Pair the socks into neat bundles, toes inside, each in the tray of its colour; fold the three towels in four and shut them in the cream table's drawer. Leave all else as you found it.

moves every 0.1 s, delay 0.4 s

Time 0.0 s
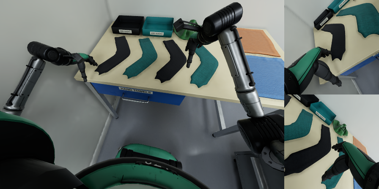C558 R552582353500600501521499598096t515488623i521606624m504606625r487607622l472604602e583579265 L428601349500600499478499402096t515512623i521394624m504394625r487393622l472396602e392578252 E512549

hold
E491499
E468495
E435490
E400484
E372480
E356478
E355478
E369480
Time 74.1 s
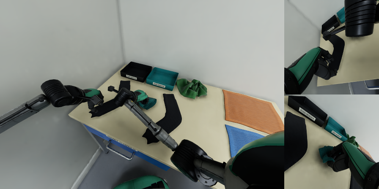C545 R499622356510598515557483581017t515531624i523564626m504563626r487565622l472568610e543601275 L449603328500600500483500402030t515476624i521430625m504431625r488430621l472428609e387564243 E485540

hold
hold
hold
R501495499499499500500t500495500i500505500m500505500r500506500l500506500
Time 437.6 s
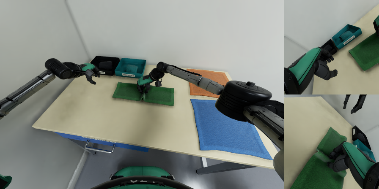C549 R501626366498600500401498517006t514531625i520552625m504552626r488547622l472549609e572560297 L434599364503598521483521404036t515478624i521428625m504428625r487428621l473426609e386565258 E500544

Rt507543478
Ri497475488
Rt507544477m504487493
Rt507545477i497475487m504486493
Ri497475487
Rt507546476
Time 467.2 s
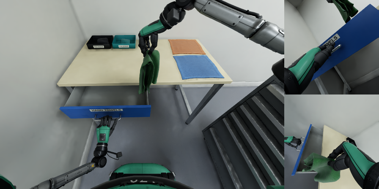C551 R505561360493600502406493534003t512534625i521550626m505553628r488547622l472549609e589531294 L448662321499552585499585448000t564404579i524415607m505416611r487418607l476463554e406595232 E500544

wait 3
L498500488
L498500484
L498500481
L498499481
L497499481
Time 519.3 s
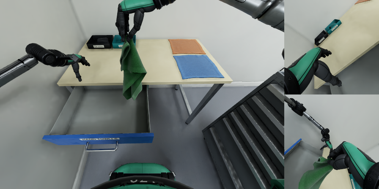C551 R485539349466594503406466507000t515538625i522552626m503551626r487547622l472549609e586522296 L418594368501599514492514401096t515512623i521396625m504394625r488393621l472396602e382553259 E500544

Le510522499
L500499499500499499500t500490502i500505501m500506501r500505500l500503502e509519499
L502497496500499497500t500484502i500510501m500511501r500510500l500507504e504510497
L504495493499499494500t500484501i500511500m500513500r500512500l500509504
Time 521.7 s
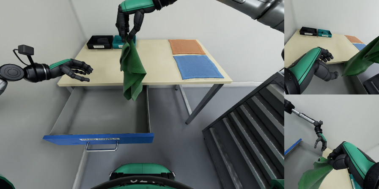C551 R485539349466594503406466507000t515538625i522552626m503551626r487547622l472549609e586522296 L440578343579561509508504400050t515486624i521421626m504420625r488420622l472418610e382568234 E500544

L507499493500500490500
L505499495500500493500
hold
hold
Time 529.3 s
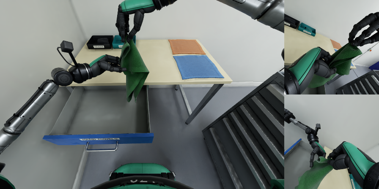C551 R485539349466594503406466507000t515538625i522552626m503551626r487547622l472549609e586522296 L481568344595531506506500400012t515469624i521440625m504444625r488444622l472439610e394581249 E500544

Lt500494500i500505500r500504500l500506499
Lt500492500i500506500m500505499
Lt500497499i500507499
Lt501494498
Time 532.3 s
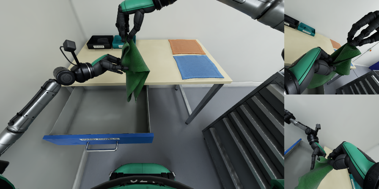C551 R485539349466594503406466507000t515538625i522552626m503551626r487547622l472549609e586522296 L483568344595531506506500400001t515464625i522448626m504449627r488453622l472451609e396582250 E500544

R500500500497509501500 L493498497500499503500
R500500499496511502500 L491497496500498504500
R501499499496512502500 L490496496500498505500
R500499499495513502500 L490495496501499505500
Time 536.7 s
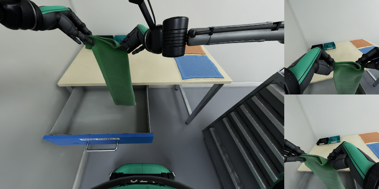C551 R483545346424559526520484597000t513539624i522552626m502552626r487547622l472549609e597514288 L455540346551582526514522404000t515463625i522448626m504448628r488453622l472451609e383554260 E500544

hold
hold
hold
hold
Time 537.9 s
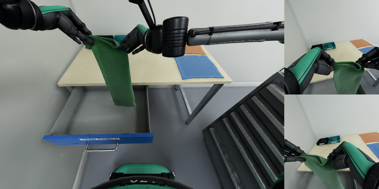C551 R483545346424559526520484597000t513539624i522552626m502552626r487547622l472549609e597514288 L455540346551582526514522404000t515463625i522448626m504448628r488453622l472451609e383554260 E500544

R499502498 L496499498499500500500
R495503497499499499500 L493500496
R491503494498498499500 L488501494498501499500
R488504493497497499500 L485502493497502499500
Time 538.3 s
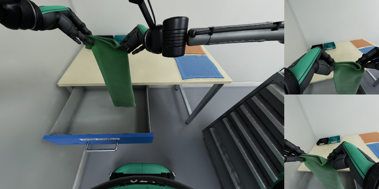C551 R483545346424559526520484597000t513539624i522552626m502552626r487547622l472549609e597514288 L455540346551582526514522404000t515463625i522448626m504448628r488453622l472451609e383554260 E500544

R485505490497496500500 L482502491496503499500
R483506489497496500500e489498506 L481503489496503500500
R483506487497496499500e487496506 L480504487496502500500
R483506487496496499500e490495505 L481504486496502500500
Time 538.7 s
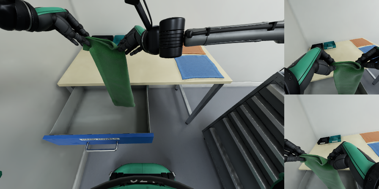C551 R481546344423559524518485597000t513539624i522552626m502552626r487547622l472549609e595514289 L452541344551583524513520403000t515463625i522448626m504448628r488453622l472451609e381553257 E500544

R484506486496496499500 L482505486496503500500
R486507486496496499500 L484505486496503500500
R487508485497496499500 L485506486495503499500
R488508485497495499500 L486506486495503499500
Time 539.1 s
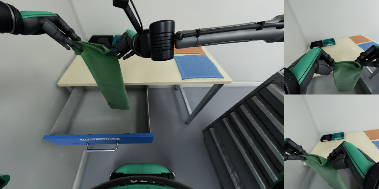C551 R474548340422560517513489598000t513539624i522552626m502552626r487547622l472549609e591514291 L445543339552584518510515402000t515463625i522448626m504448628r488453622l472451609e377550249 E500544

R489509484496495499500 L487507485495503499500
R490508483496495499500 L487507483495502500500
R491508480496496500500e495499502 L488507480495502500500
R491508478497496500500e495498502 L489507478495503500500
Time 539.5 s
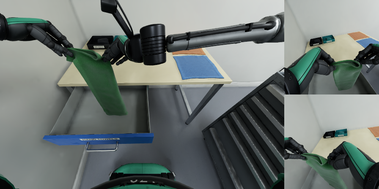C551 R468551334421561511508493599000t513539624i522552626m502552626r487547622l472549609e588514293 L440546333552585511506509401000t515464625i522448626m504448628r488453622l472451609e375547241 E500544

R491510476497495499500 L489507476495503500500
R491510476496495499500 L489508476495503500500
R493510478496495499500 L491508478495503500500
R494511480496495499500 L492509481495504500500
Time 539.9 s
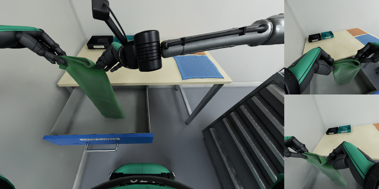C551 R463553327421561503503498600000t513539624i522552626m502552626r487547622l472549609e585514294 L435549326553585504503503400000t515464625i522448626m504448628r488453622l472451609e377556238 E500544

R496512484497495499500 L494510485495503500500
R497513489497496499500 L496512490495503500500
R499516497497497499500e500507502 L498514497
R501519503e499508502 L498516504
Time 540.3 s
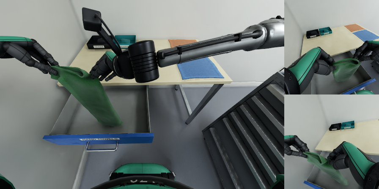C551 R460557318421561496496502600000t513539624i522552626m502552626r487547622l472549609e583515296 L432552317552585496499497400000t515464625i522448626m504448628r488453622l472451609e380565234 E500544

R502521508e500510502 L499519509
R501521511e500511502 L499519512
R501521512501500499500e499513503 L499519513
R501520512e497514503 L499518512501499500500
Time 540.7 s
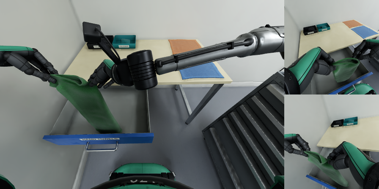C551 R459562314421561490492506599000t513539624i522552626m503552626r487547622l472549609e582518297 L431557314552585491495492400000t515464625i522448626m504448628r488453622l472451609e382568232 E500544

R502521512501501499500e497514503 L499518513502499500500
R501516514e499510501 L499514515
R502518514501501499500e499511501 L499516515502499499500
R501517515501502499500e497511502 L499515515502498500500
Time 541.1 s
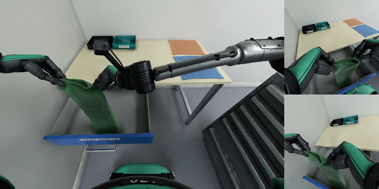C551 R459569319421561491492505600000t513539624i522552626m503552626r487547622l472549609e582522298 L431565318552585490495491400000t515464625i522448626m504448628r488453622l472451609e383570231 E500544

R501518515501502499500e498511502 L499516515502498500500
R501517516501501500500e496511502 L499515517502499500500
R502516517502501500500e497510501 L499514517502499500500
R502517516 L499514517502499500500
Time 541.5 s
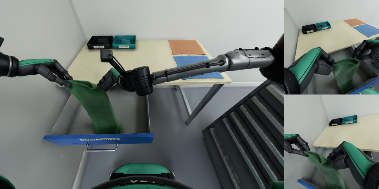C550 R459577325421561493494504600000t513539624i522552626m502552626r487547622l472549609e581528299 L431572324553585493496494400000t515464625i522448626m504448628r488453622l472451609e383571232 E500544

R501516516501502499500 L499513517502498500500
R501517516501502499500 L499514517502498499500
R501516517 L500515517502499499500
R502516517501501499500 L499515517503499500500
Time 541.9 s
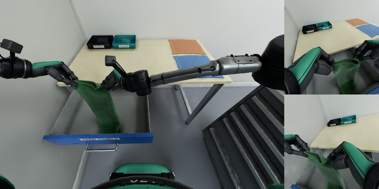C551 R459582331421561496496502600000t513539624i522552626m502552626r487547622l472549609e579532299 L431578330552585495498496400000t515464625i522448626m504448628r488453622l472451609e384572233 E500544

R502517516502502499500e495510501 L500515516
R501517515e494511501 L500515515502498500500
R501517515502502499500e494511501 L499515516502498500500
R501516515e494512500 L499515516503498500500
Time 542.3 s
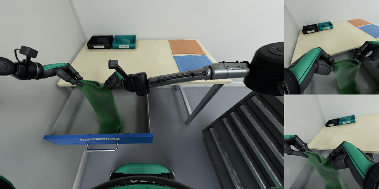C551 R458588338421561498498501600000t513539624i522552626m502552626r487547622l472549609e578537300 L431584337553585498499498400000t515464625i522448626m504448628r488453622l472451609e385573236 E500544

R502517515502502500500e494512500 L499514516503498500500
R502517515502502500500e494513499 L500514515503498500500
R501518515501502499500 L500515515
R501516515501502499500 L500515515503499500500
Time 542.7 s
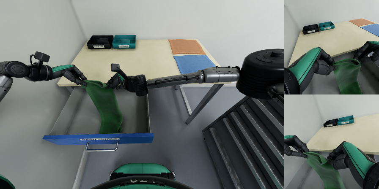C551 R458594344421561502501498600000t513539624i522552626m502552626r487547622l472549609e575541300 L430590343552585501501501400000t515463625i522448626m504448628r488453622l472451609e387575239 E500544

R501517515502502499500 L499515516503498500500
R501517515502502499500 L499515515503498499500
R501516515502502500500 L500515515503498500500
R501516515502502500500 L500515515503498500500
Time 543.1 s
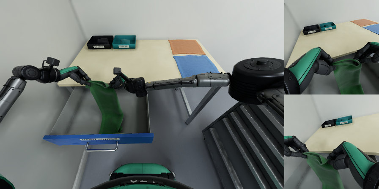C551 R458601350421561505504497600000t513539624i522552626m502552626r487547622l472549609e573546300 L430596350552585505503504400000t515463625i522448626m504448628r488453622l472451609e389578242 E500544

R501517515502502499500 L500516515
R501516515501502499500e491518496 L499515515503498500500
R501515514501502499500e492518495 L499514514
R501513512501502500500e492515496 L500511512502499500500
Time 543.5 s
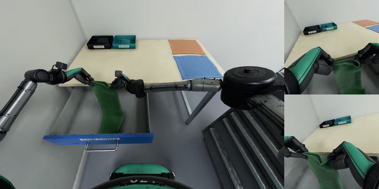C551 R459607356421561509506494600000t513539624i522552626m502552626r487547622l472549609e570552299 L430602356552585509505507400000t515463625i522448626m504448628r488453622l472451609e393581245 E500544

R501510509e494511497 L500508509502499500500
R501507507501501500500 L500506506
R501504503
hold
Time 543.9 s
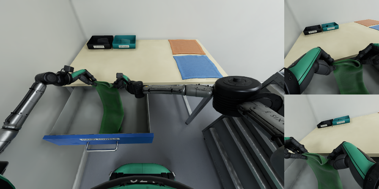C551 R458613362422561512509493599000t513539624i522552626m502552626r487547622l472549609e567558298 L430608362552585512507510401000t515463625i522448626m504448628r488453622l472451609e396583248 E500544

L500499500
hold
hold
hold
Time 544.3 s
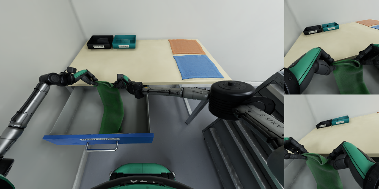C551 R459616364422561513510492599000t513540624i522552626m502552626r487547622l472549609e565562296 L430611364552584514508512401000t515463625i522448626m504448628r488453622l472451609e398584250 E500544

hold
R500497498 L499496498
R500493495 L499492495
R501488492499499499500 L499487492499501500500
R501484490 L499483489498501500500
R501480487499498500500 L499479487498501499500
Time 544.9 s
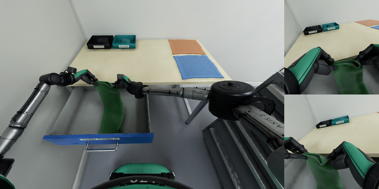C551 R459616364422561513510492599000t513540624i522552626m502552626r487547622l472549609e565562296 L430611364552584514508512401000t515463625i522448626m504448628r488453622l472451609e398584250 E500544

R501478485498498500500 L499477485498501499500
R501477484498498500500 L498476484498501500500
R501477485498498500500e510480504 L499476483497502500500
R500477484498497500500 L499476483
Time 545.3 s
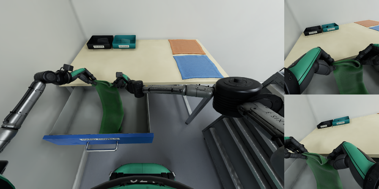C551 R459611361422561512509492599000t513539624i522552626m502552626r487547622l472549609e567559297 L430605361552585512507510401000t515463625i522448626m504448628r488453622l472451609e396583249 E500544

R501476485 L498475484498502500500
R500477484498498499500 L498475484497501500500
R501477484498498500500 L498475483497501500500
R501477483498497500500e508481501 L499476483497502499500
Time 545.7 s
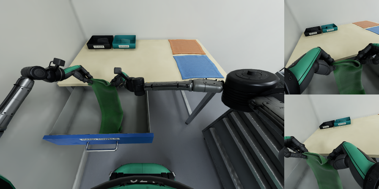C551 R459602355421561508506495600000t513539624i522552626m502552626r487547622l472549609e571553298 L430597354552585509505507400000t515463625i522448626m504448628r488453622l472451609e392580246 E500544

R501478483e508481501 L499476483
R501477484499498500500 L499476482498502500500
R500479482498498500500 L499477482497501500500
R501477482498498499500 L498477482497501500500
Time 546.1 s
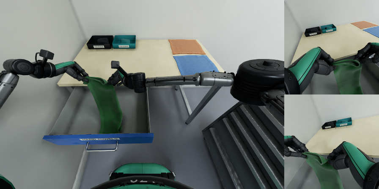C551 R459592348421561505503497600000t513539624i522552626m502552626r487547622l472549609e575546299 L430587348552585506504504400000t515463625i522448626m504448628r488453622l472451609e388576243 E500544

R501478482498498499500 L498477481497502500500
R501478482498497500500e505482499 L499477481
R500478482e507483498 L499477481498501499500
R501478482498498500500e505483498 L499477482497501499500
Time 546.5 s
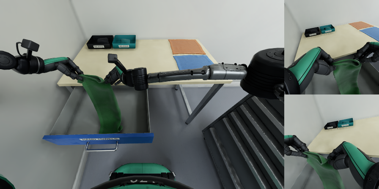C551 R459584341421561501501499600000t513539624i522552626m502552626r487547622l472549609e578540299 L431579341553585502502501400000t515463625i522448626m504448628r488453622l472451609e385572240 E500544

R500478482498498500500e505484498 L498477482497502500500
R501479483498497499500e504484498 L498477482497502500500
R500478484e503484498 L499476483
R501476484499498500500e504483497 L499475484498501499500
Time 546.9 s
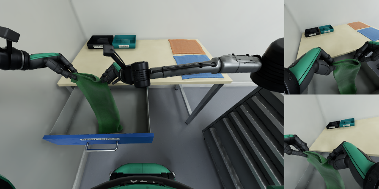C551 R459575334421561498498501600000t513539624i522552626m502552626r487547622l472549609e580534299 L431570333553585499500499400000t515463625i522448626m504448628r488453622l472451609e383570238 E500544

R501476485499498500500e503484497 L499475484498502500500
R501475486e505483496 L499474485
R500475486499499500500e503483496 L499474486499501500500
R500473487499499500500 L498472487499500499500
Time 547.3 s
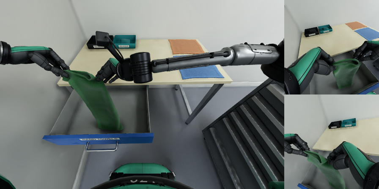C551 R459566327422562495495503600000t513539624i522552626m502552626r487547622l472549609e582528298 L431561326553585495498496400000t515464625i522448626m504448628r488453622l472451609e381567237 E500544

R500476487 L499474487
R501477489 L499475489
R501480491 L499478491499501500500
R501483493499499500500 L499483493
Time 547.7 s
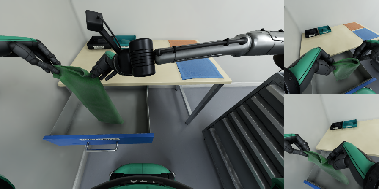C550 R459557321421561493494504600000t513539624i522552626m502552626r487547622l472549609e583522297 L431552321552585493497494400000t515464625i522448626m504448628r488453622l472451609e380564238 E500544

R500488495 L499487495
R500493498e501494499 L498492497
Re500495499
hold
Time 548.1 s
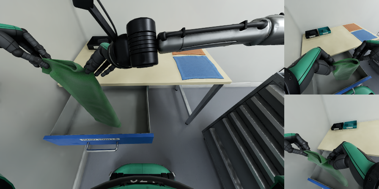C550 R459549317421561492493505600000t513539624i522552626m502552626r487547622l472549609e583517296 L431544317552585492496493400000t515464625i522448626m504448628r488453622l472451609e378560239 E500544

L499498500
hold
hold
R501500500
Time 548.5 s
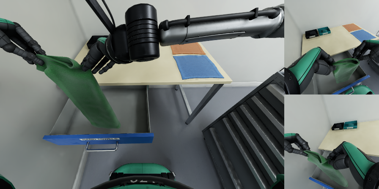C551 R459546316422561491493505600000t513539624i522552626m502552626r487547622l472549609e584514295 L431541316552585492496493400000t515464625i522448626m504448628r488453622l472451609e378558240 E500544

hold
hold
hold
hold
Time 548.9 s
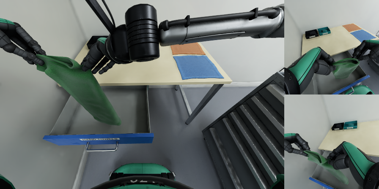C551 R459546316422561491492505600000t513539624i522552626m502552626r487547622l472549609e583514295 L431541316552585492496493400000t515464625i522448626m504448628r488453622l472451609e378558240 E500544

hold
hold
hold
hold
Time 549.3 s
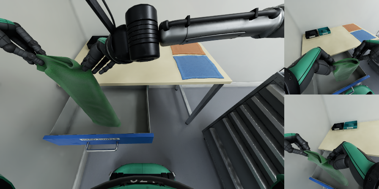C551 R459546316422561491492505600000t513539624i522552626m502552626r487547622l472549609e584514295 L431541316552585492496493400000t515464625i522448626m504448628r488453622l472451609e378558240 E500544

hold
hold
hold
hold
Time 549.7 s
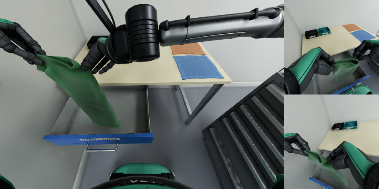C551 R459546316422561491492505600000t513539624i522552626m502552626r487547622l472549609e584514295 L431541316552585492496493400000t515464625i522448626m504448628r488453622l472451609e378558240 E500544

hold
hold
hold
hold
